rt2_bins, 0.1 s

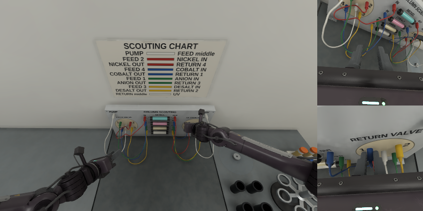R 586 -182 175, 68 6 -73, -1 -100 -9, 13. L 387 194 245, 74 -34 -58, -1 -86 50, 30. Base. Head 0 48. Camera 133 1 851, 67 0 -74, 0 -100 0

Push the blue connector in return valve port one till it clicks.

0 130 128 128 128 126 127 254 128 128 128 128 128 128 185 128 128 128 128 128
